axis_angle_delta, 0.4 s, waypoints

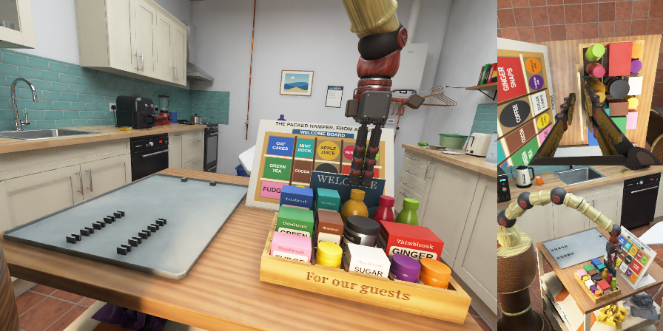R 601 -488 164, 0 0 -100, -100 0 0, 20. Base. Camera 39 -360 288, 95 22 -22, 24 -97 7

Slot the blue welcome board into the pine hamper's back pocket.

position: -1.3 1.2 5.8
base: 0.0 0.0 0.0
